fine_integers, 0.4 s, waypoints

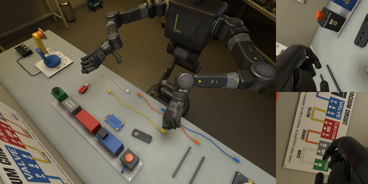R 677 -247 292, 75 -58 -31, 65 72 24, 16, tips 17 25 106, 17 68 108, 6 44 74, -10 40 66, -21 39 60. L 585 253 156, 7 43 -90, -99 11 -2, 16, tips 17 -25 107, 17 -69 107, 6 -44 74, -10 -40 66, -22 -39 60. Base. Camera 881 284 796, -44 -36 -82, -63 78 -1
67724,-24684,29224,8368,17050,-2727,1555,1713,2543,10639,1735,6835,10765,600,4360,7447,-962,3978,6633,-2069,3890,5968,58527,25325,15625,-18480,20588,3959,1587,1701,-2521,10662,1732,-6862,10731,620,-4355,7422,-1002,-4012,6620,-2171,-3927,5968,0,0,0

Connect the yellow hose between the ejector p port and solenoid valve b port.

61458,-22568,14529,14133,20600,-3461,1574,1714,2536,10640,1731,6893,10713,597,4373,7482,-969,3968,6624,-2064,3915,5916,57855,23442,11406,-16965,21133,4324,1620,1765,-2485,10626,1731,-6874,10737,619,-4362,7475,-1008,-4026,6547,-2132,-3918,5902,1,9,2
